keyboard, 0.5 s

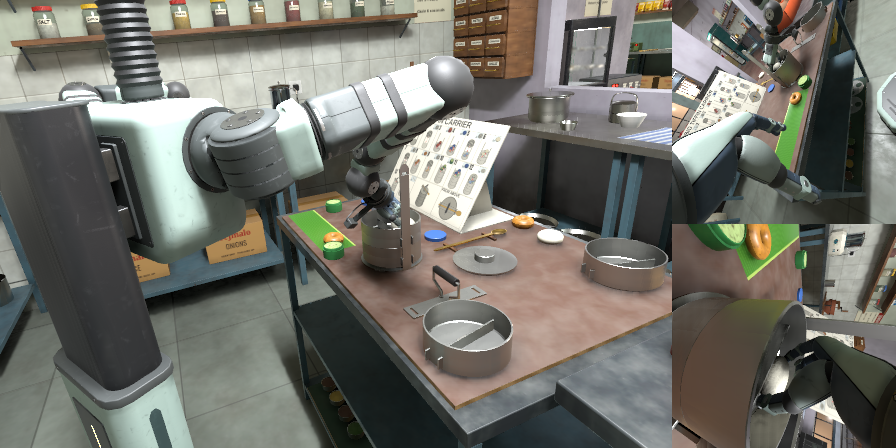R 121 395 952, 61 79 6, -10 0 100, 35, tips 13 7 105, 13 72 105, 6 38 53, -8 36 46. L -310 301 1169, 1 100 -1, -97 1 26, 81, tips 13 11 103, 20 -86 105, 5 -90 105, -8 -34 55. Base. Camera 1268, -3 37 93, 100 9 0

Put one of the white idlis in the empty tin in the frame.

R> f5 x15 thumb 0 -11 1 index -1 10 1
